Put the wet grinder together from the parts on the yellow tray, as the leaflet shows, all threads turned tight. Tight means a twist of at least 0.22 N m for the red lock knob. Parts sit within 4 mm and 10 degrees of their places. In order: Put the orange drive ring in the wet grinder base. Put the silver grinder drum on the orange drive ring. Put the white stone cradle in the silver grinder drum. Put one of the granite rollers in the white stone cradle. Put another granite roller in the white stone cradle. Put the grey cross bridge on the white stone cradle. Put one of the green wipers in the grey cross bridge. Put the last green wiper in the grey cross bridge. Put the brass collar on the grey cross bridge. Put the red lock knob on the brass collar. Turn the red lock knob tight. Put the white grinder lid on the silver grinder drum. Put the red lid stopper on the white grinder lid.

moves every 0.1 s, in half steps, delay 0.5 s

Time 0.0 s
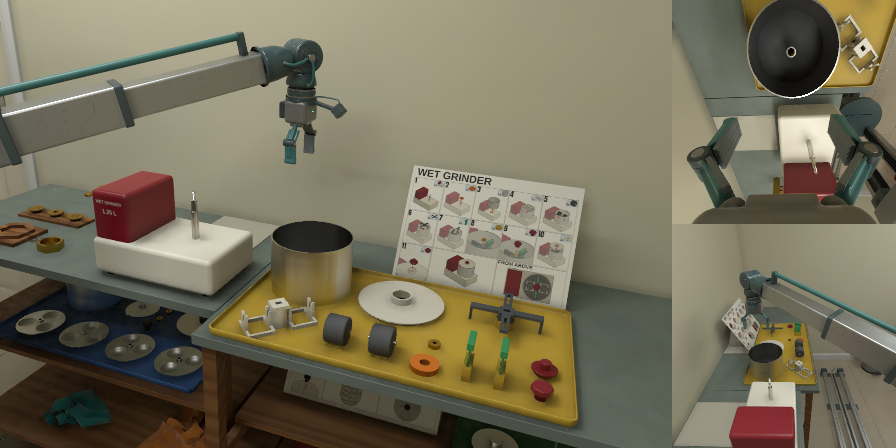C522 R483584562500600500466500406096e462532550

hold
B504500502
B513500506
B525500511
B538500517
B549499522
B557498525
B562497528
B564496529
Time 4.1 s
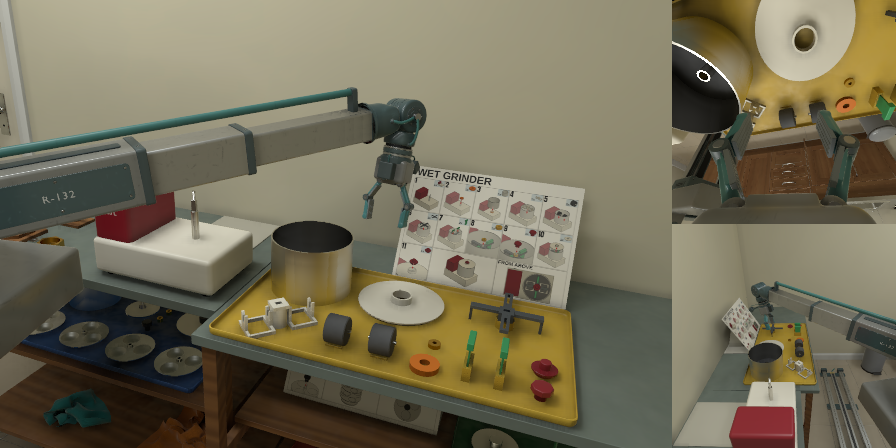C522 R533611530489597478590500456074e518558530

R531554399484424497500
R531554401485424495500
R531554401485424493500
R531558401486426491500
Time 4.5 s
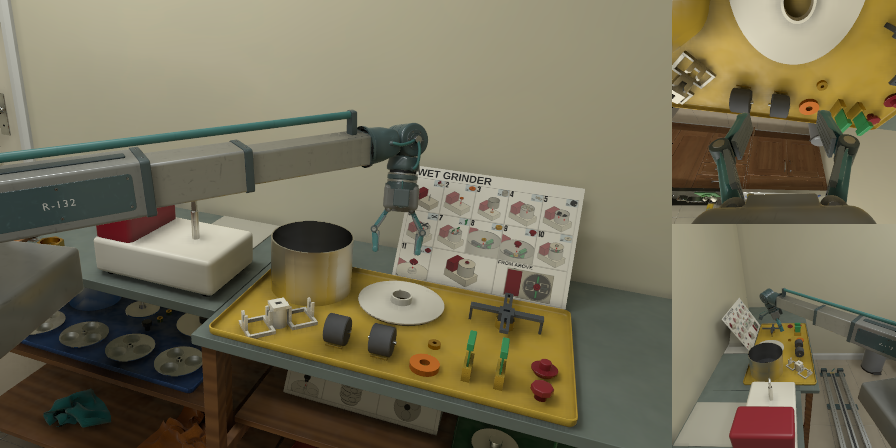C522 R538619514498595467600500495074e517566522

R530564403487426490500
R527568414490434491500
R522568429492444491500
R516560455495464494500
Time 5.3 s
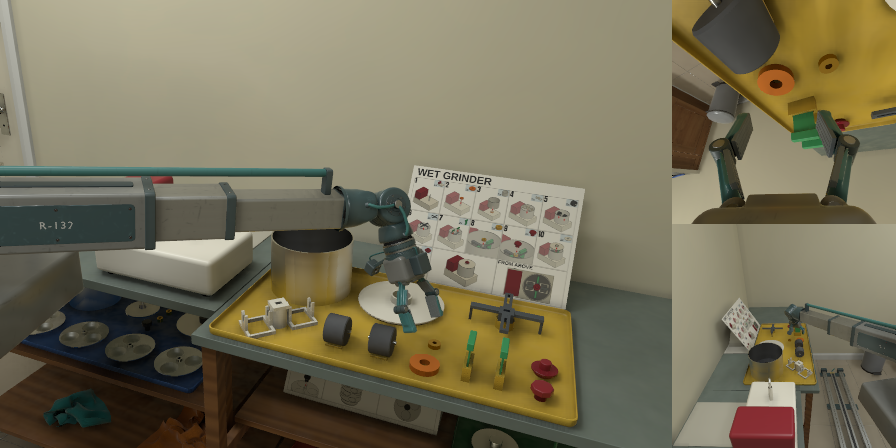C522 R549642478538587468564500577074e504591488

hold
hold
R500508500
R500518500
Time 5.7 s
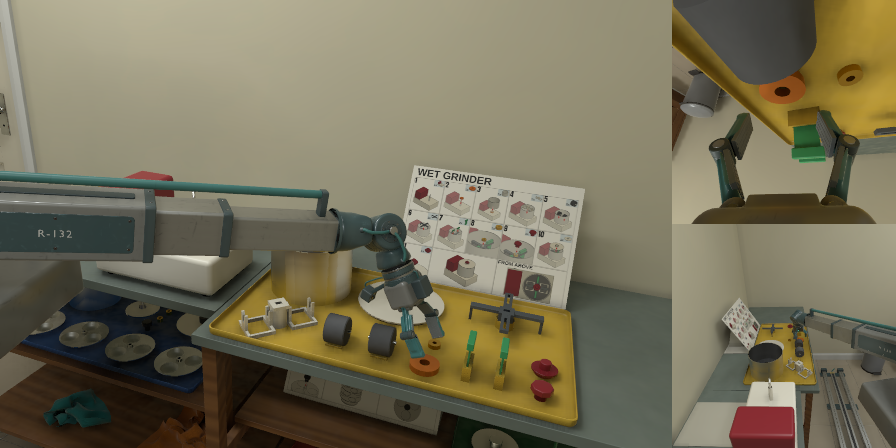C522 R550648475542586471557500582074e503596484

R500534500498500499500
R500544500
R500542500
R500532500
R500518500
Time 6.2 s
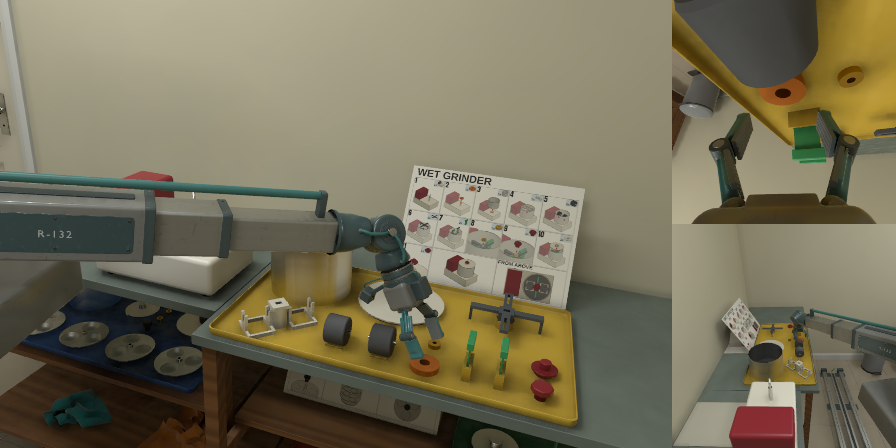C522 R550649475542586471557500582074e503597484

hold
hold
R500500500500500500460
R500500500500500500460
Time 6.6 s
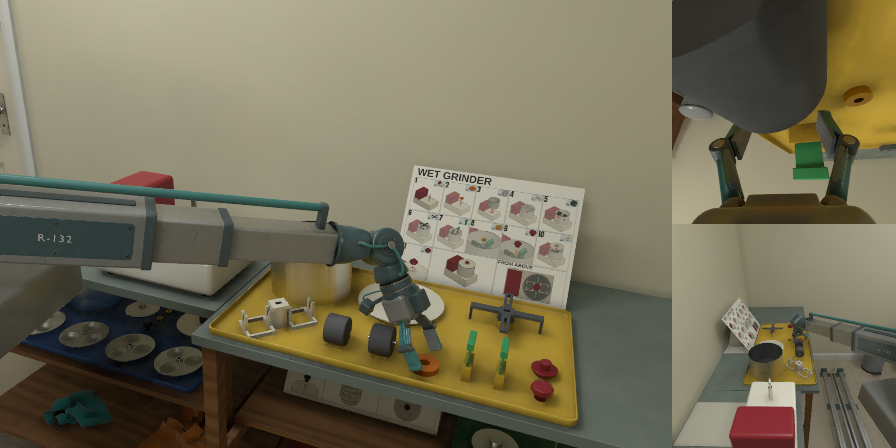C522 R550656475542585470557500582074e503602484

R500500500500500500460
R500500500500500500460
R500500500500500500460
R500500500500500500490
R500500500500500500490
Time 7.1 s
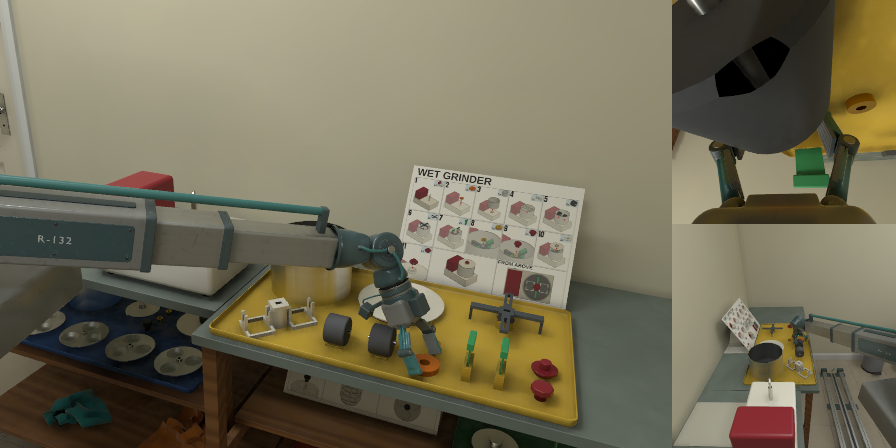C522 R550657475542585470557500582072e503604484

R500500500500500500490
hold
hold
hold
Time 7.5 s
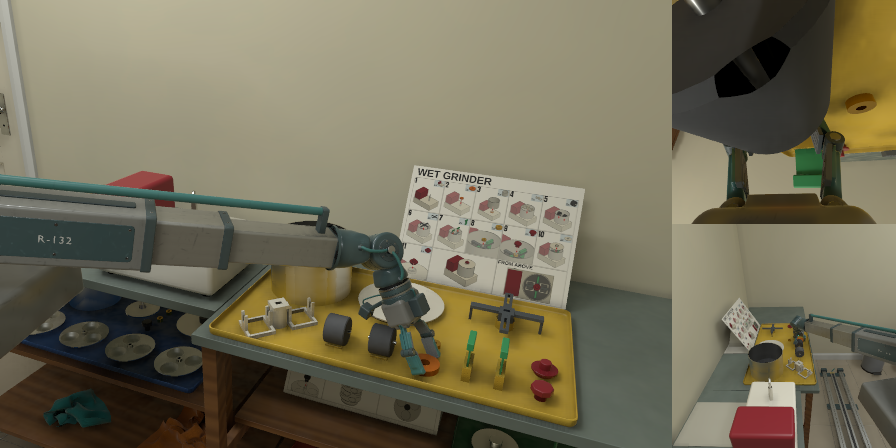C522 R550657475543585470557500582055e503604484

hold
R500488500
R500472500
R494440505
R487414508
R466394523500498500500
R447384536
R426390550500496500500
R411400563500494500500
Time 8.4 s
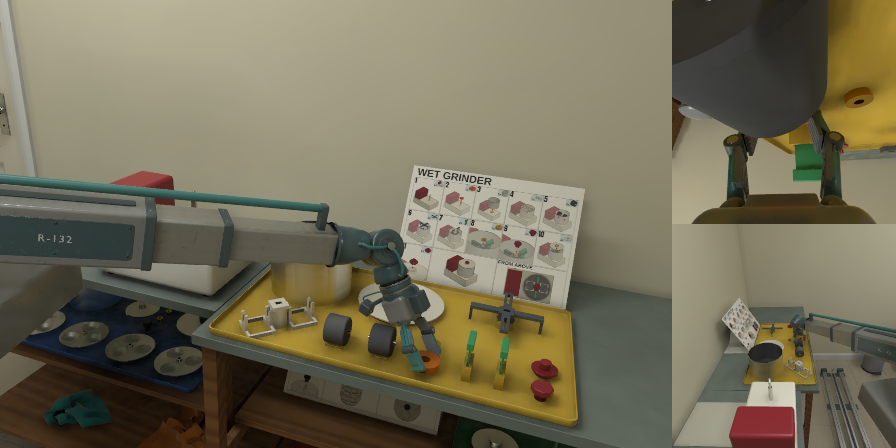C522 R550653475543585470557500582055e503600484

R399416569500494500500
R393426574500494500500
R388436576500494500500
R386444578500494500500
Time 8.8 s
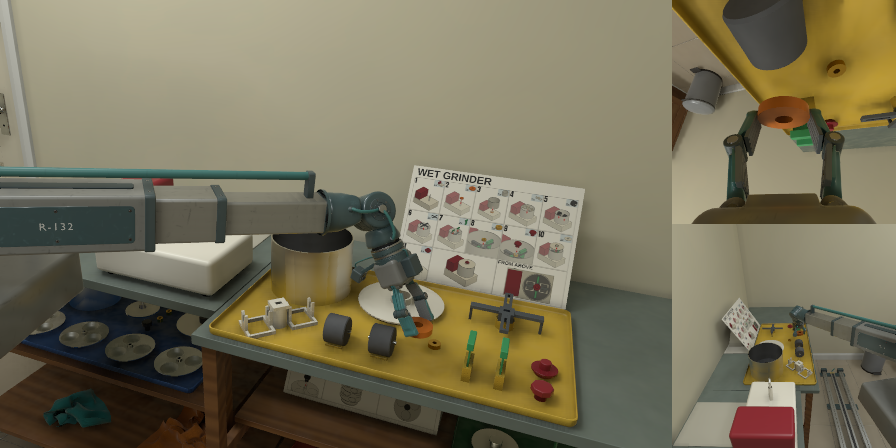C522 R542633481543585471556500583055e494584488

R383452581499494502500
R383456581499494502500
R382460583499492502500
R380460582500492500500
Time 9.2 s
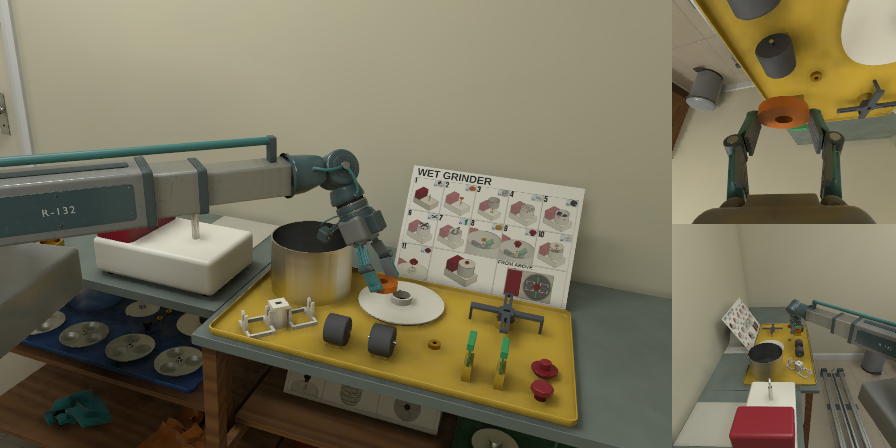C522 R526621492544585472553500585055e481574495

R380462582502494501500
R380464582502494501500
R380466582502494501500
R380468584500492500500
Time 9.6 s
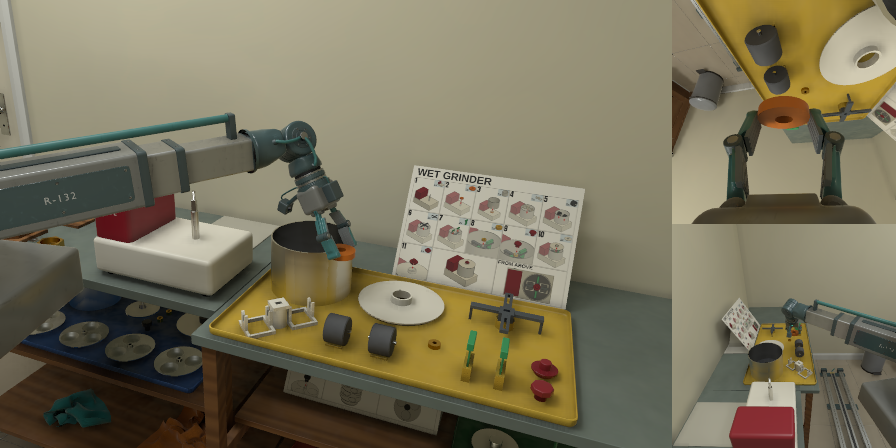C522 R503611508545585474549501587055e457565508

R380470584500492500500
R380474584499492502500
R378476583499494502500
R377478585499494502500
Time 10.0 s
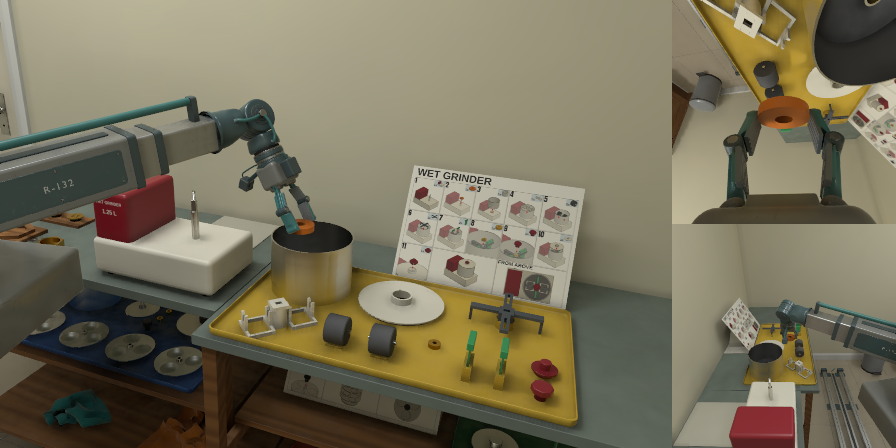C522 R481604522546585476546500589055e438559518

R377480587500494500500
R378484588502492501500
R379488586502492501500
R380494584501494503500
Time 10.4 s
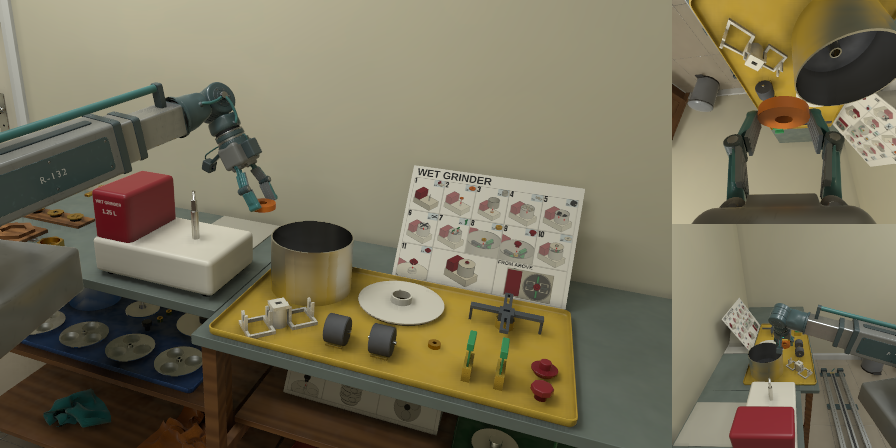C522 R462600535548585478542500591055e423556526

R393504576499494502500
R411516564
R443528541
R473532521
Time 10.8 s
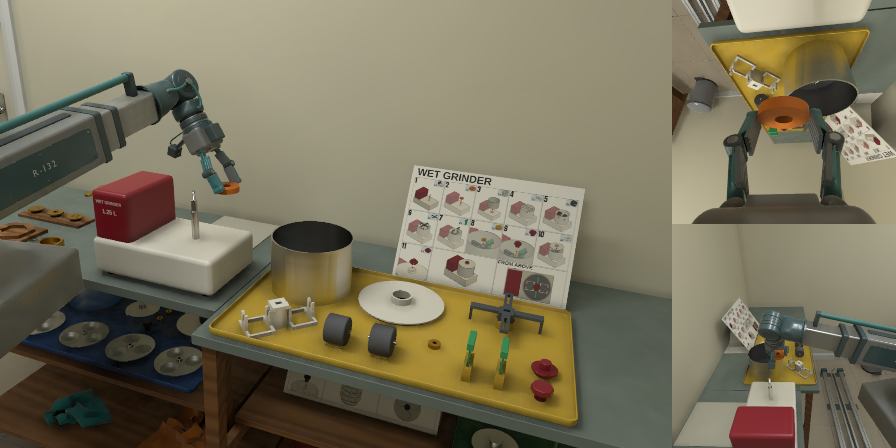C522 R438596552549585480538500593055e400552541

R494524506
hold
R502504501
R500502500500498500500
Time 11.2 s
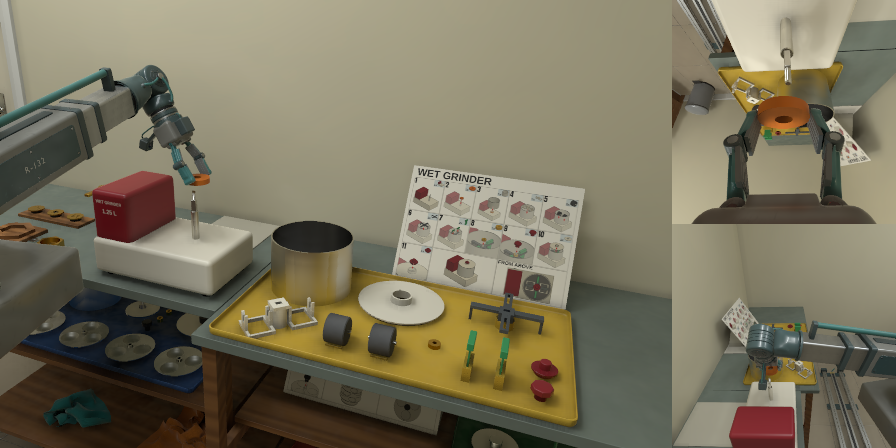C522 R421598564549585481535500594055e387554551

hold
hold
R502512501
R503526503501500498500
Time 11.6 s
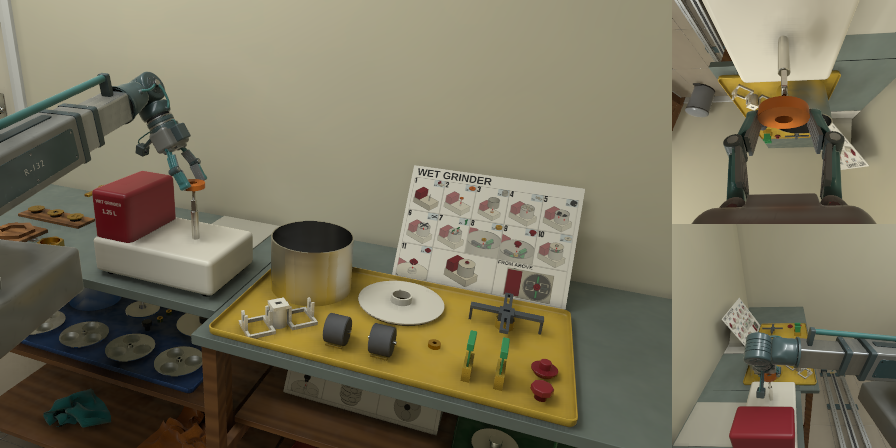C522 R420601564549585481535500594055e386556551

R502544501
R500554500
R500556500
R500554500
